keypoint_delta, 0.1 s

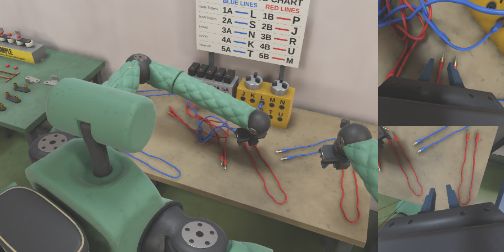R 428 899 852, -1 91 42, 100 0 3, 27. L 194 1043 1128, -11 87 48, 97 0 23, 34. Base. Camera 1076, -2 65 76, 100 3 0

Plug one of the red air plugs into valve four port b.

R500500500 L499508501501501500501501500 B500500500
